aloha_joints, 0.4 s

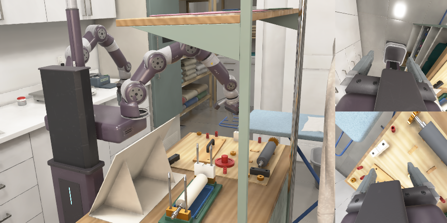R joints 45 40 19 81 18 26 -26, 444 -534 143, 28 -8 -96, -56 -82 -9, 89. L joints -8 24 19 101 0 36 8, 444 134 178, 0 0 -100, 0 -100 0, 94. Torso joints 762. Base. Camera -1117 -1024 693, 83 47 -28, 48 -88 -5
[-0.140, 0.422, 0.340, 1.755, 0.000, 0.624, 0.140, 1.00, 0.794, 0.692, 0.325, 1.420, 0.321, 0.462, -0.450, 0.95, 0.762, 0.000, 0.000, 0.000]

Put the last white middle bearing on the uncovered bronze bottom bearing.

[-0.140, 0.420, 0.340, 1.757, 0.000, 0.624, 0.139, 1.00, 0.734, 0.887, 0.352, 1.127, 0.587, 0.477, -1.094, 0.95, 0.762, 0.000, 0.000, 0.000]
